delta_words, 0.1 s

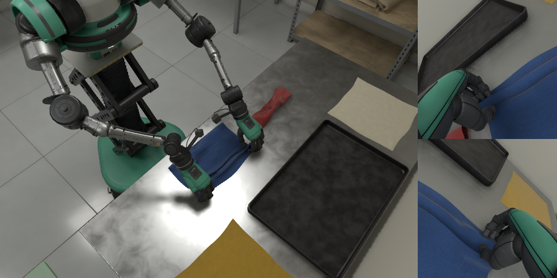R -25 1029 503, 0 100 0, 74 0 -67, 17, tips 16 37 121, 21 66 124, 4 71 124, -13 71 122, -28 73 109. L 144 1028 682, -1 100 -3, -73 1 68, 17, tips 16 -36 121, 20 -66 124, 4 -70 124, -13 -70 122, -28 -72 109. Base. Camera 1042, 0 82 57, 100 0 0

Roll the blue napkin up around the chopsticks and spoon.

R left 2 down 1 away 2 tipaway 0 open 20t499485504i500506501m500502502r500503500l500502500 L left 1 away 2 tipaway 0 open 19t498514504i500494501m500497501r500497500l500497500 B500500500
